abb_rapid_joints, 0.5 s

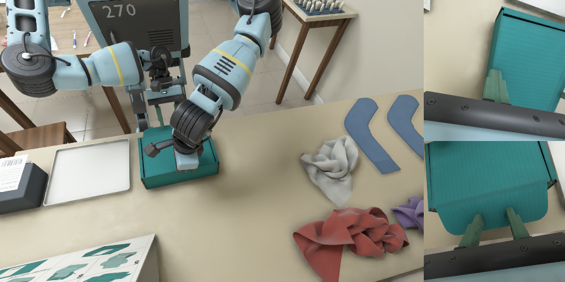R joints 89 5 -109 114 31 -95 116, 369 37 70, 58 2 -82, 1 -100 -1, 45. L joints 106 11 -114 64 113 -62 -45, 550 39 88, -10 -21 -97, -100 2 9, 0. Torso joints 469. Base. Camera 869 43 627, -57 16 -80, 24 97 2
T_ROB_R: MoveAbsJ [88.8,4.5,-109.4,113.6,31.5,-94.5,115.8], vmax, fine, tool0;
T_ROB_R: g_MoveTo 44.6;
T_ROB_L: MoveAbsJ [105.9,11.2,-113.6,64.1,112.5,-61.8,-44.9], vmax, fine, tool0;
T_ROB_L: g_MoveTo 0.0;
Set_torso [469.0];
Set_base [0.0,0.0,0.0];

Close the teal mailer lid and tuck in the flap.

T_ROB_R: MoveAbsJ [88.6,2.9,-113.9,112.7,24.2,-96.0,119.5], vmax, fine, tool0;
T_ROB_R: g_MoveTo 44.5;
T_ROB_L: MoveAbsJ [105.7,11.1,-113.6,64.0,112.5,-61.7,-45.1], vmax, fine, tool0;
T_ROB_L: g_MoveTo 3.7;
Set_base [0.1,0.1,0.0];
